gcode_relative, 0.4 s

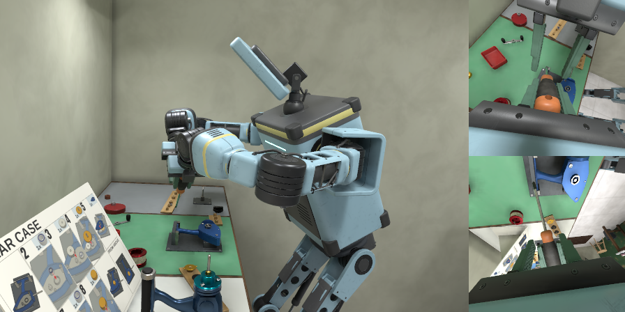R 473 -19 230, 1 56 -83, -100 1 0, 48. L 472 20 223, 1 -66 -75, -100 -2 0, 32. Base. Camera 660 1098 540, -30 -93 -19, -95 30 7

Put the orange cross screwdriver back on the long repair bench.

T1 G91 G1 X0.2 Y13.4 Z-20.4
T2 G91 G1 X0.0 Y0.0 Z0.0 A0.0 B0.0 C0.0 S0.0
